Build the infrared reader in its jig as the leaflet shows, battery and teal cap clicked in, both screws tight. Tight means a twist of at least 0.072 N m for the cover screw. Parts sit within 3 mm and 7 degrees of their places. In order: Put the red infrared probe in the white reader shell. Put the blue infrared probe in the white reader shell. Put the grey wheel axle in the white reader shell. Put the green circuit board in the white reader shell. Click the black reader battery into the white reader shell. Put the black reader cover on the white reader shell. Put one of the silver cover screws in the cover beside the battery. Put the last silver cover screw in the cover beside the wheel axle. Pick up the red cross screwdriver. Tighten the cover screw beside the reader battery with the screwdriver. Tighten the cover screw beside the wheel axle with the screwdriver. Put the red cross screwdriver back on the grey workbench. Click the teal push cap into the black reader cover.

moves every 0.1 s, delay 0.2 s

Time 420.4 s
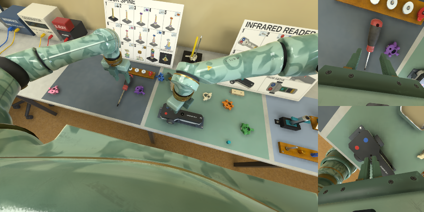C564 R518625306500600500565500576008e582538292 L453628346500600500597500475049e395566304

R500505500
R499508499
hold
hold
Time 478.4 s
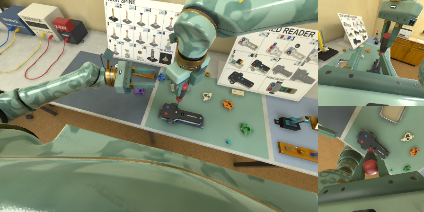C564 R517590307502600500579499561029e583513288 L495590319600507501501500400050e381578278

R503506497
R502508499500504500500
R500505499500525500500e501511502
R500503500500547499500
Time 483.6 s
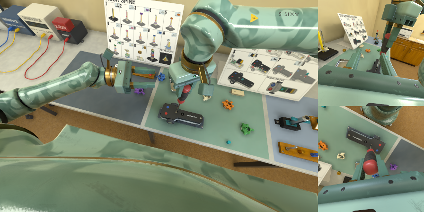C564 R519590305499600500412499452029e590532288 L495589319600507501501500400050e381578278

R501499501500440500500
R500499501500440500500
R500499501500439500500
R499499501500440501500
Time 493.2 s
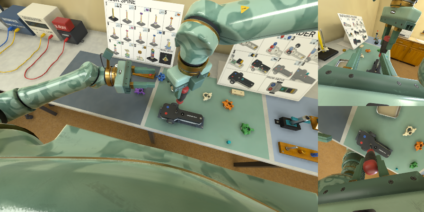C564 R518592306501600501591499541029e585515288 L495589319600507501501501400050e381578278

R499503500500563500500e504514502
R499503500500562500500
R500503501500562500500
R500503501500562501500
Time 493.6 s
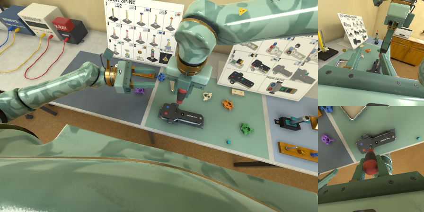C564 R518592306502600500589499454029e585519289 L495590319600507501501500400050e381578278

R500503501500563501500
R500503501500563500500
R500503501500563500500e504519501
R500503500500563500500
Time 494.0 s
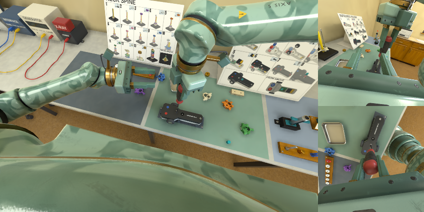C564 R518593306501600499520499402029e586524289 L495590320600507501501500400050e381578278

R500503500501563500500
R500503500501562501500
R500503501501562501500
R500503501500563501500
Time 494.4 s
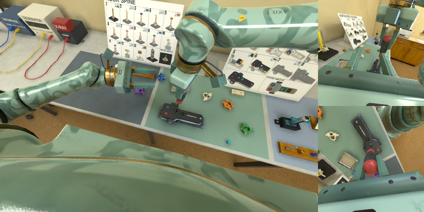C564 R518592306501600499436500423029e587530289 L495590319600507501501500400050e381578278

R500503501500563501500
R499503501501562501500e502523499
R499503501501562501500
R499503501501563501500
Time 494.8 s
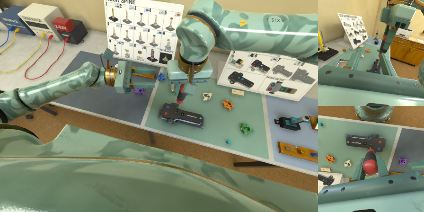C564 R518592307500600499400500503029e588536289 L495590319600507501501500400050e381578278

R500503501501562501500
R499503500502562501500
R499503500502563501500
R499503501501563501500
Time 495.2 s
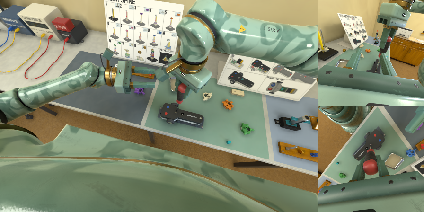C564 R518592306500600499440501580029e588543289 L495589319600507501501501400050e381578278

R499503502501562501500
R499503501502563501500
R499503501502563501500
R499503501502559501500
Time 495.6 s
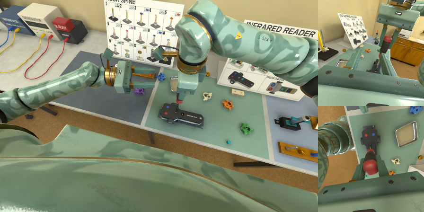C564 R518592306502600500525500597029e587550289 L495589319600507501501500400050e381578278

R499503502502538501500
hold
R500503502501503502500
hold
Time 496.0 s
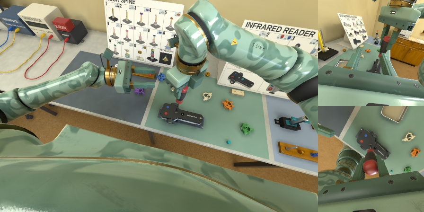C564 R518592306502600499580499561029e584556288 L495589319600507501501501400050e381578278

R499503501
R499502501502499501500
R499499501502492501500
R499495501501482502500
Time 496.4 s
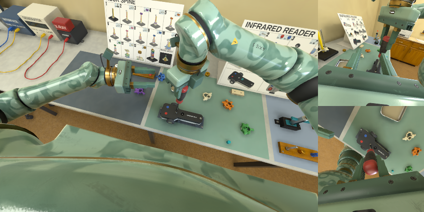C564 R518592306502600499580499560029e584557288 L495589319600507501501501400050e381578278

R499494500501465502500
R498495499501449502500
R499498498500442500500
R500499498500440500500
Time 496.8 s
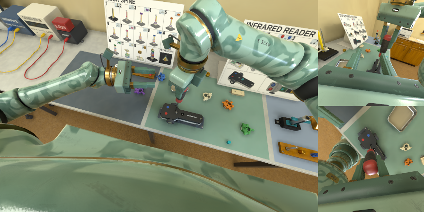C564 R518591306500600501553499585029e586554288 L495589319600507501501500400050e381578278

R501499498500440501500
R501499498500439501500
R501499498500439500500e503485500
R501499498500439500500
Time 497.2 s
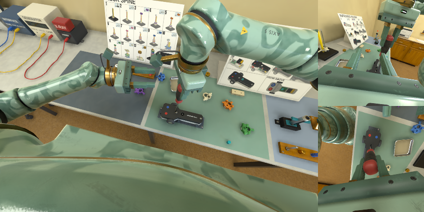C564 R517591305499600501469499595029e588546289 L495589319600507501501500400050e381578278

R501499499500440501500
R501499499500440501500
R502499499500440500500
R502498500500439500500
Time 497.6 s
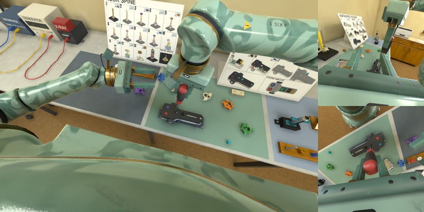C564 R518591305499600500407499537029e589539289 L495590319600507501501500400050e381578278

R502498500500439501500
R502499500500440501500
R502499501500440501500
R501499501500439500500
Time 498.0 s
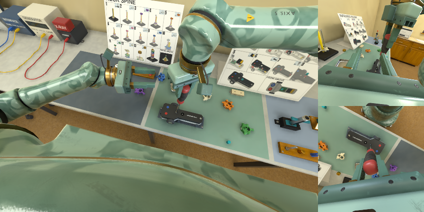C564 R519591305499600499412499452029e589532289 L495590319600507501501500400050e381578278

R500499501500439500500e497489500
R500499501500439500500
R500499501500440501500
R500499501500441501500
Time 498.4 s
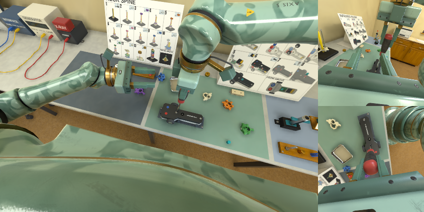C564 R519591306500600499482499402029e589526288 L495590319600507501501500400050e381578278

R499499501500439500500
R499499501500439500500
R499499501500439500500
R499499500500440500500
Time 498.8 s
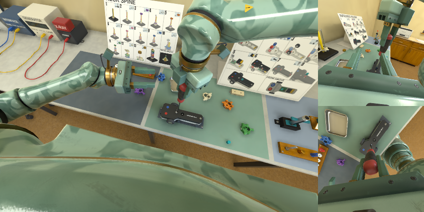C564 R519591306501600500564499423029e587521288 L495590319600507501501500400050e381578278

R498499500500439500500
R498499500500439500500
R498499500500440500500
R499499499500444500500
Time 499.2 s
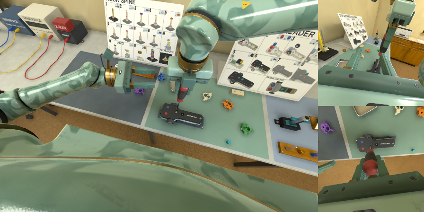C564 R518591307501600501600499501029e585516288 L495590319600507501501500400050e381578278

R499499499500463500500
R500499499
R500499499500498500500
hold
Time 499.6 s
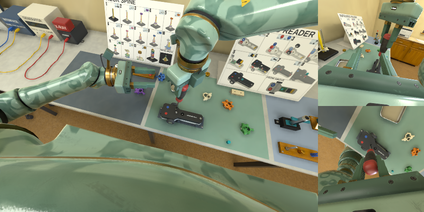C564 R518590307501600501579499561029e584513287 L495590319600507501501500400050e381578278

hold
R502501498
R503503497499500500500
R503506497
R501508498500503500500
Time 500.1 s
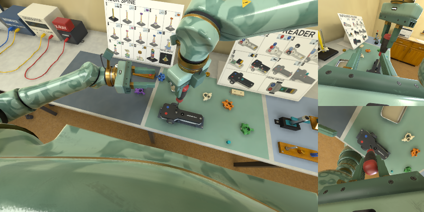C564 R518591306501600501579499561029e584513287 L495590319600507501501500400050e381578278

R500506499500519500500e501510502
R499503499500537499500
R500503500499546500500
R500503500499545500500
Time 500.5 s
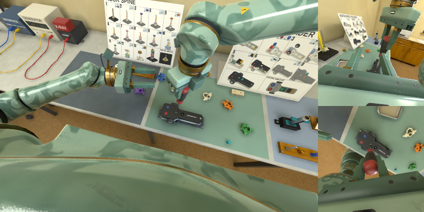C564 R518593306501600501589499546029e585515288 L495590319600507501501500400050e381578278

R500503500500530500500
R500503499500512500500
hold
hold
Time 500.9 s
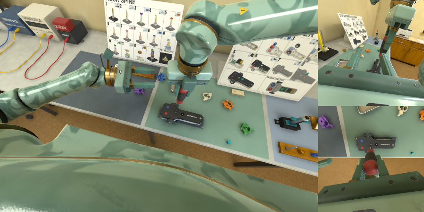C564 R518592306501600500600499496029e585518288 L495589319600507501501500400050e381578278

R500503500500515500500
R500503500500529500500
R500503500500536500500
R500503500500534500500
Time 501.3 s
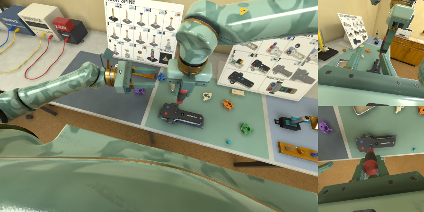C564 R518592306501600500598499483029e585518288 L495589319600507501501501400050e381578278

R500503500500522500500
R500503499500509500500
hold
hold
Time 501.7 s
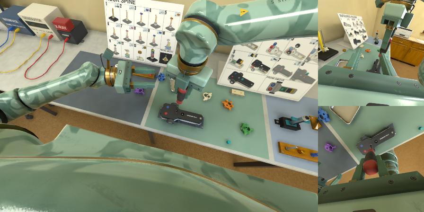C564 R518592306501600500585499447029e586520289 L495589319600507501501500400050e381578278

R500503500499515500500
R500503500499530500500
R500503500500536500500
R501503499500534500500
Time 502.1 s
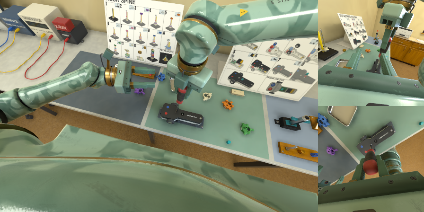C564 R518592306501600500577499436029e586520289 L495589319600507501501500400050e381578278

R501503499500523500500
hold
R500503500499503500500
hold
